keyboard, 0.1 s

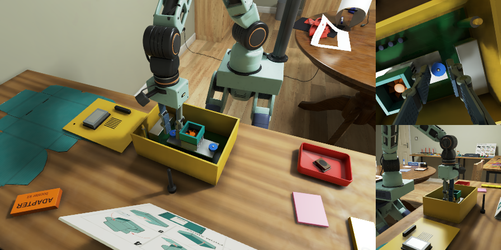R -65 483 463, 0 100 -1, -86 0 51, 32. Base. Camera 545, -3 71 71, 100 4 0

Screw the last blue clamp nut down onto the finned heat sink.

> x32
